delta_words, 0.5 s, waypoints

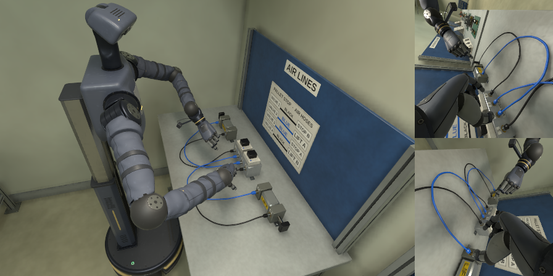R 135 824 678, 53 84 14, -27 0 96, 33, tips 15 13 124, 15 80 125, 6 43 74, -10 40 66, -21 39 59. L 63 824 930, 55 82 15, -27 0 96, 33, tips 14 -14 124, 15 -80 125, 7 -43 74, -10 -40 66, -21 -39 60. Base. Camera 1854, 2 64 76, 100 -3 0

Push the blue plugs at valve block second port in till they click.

done
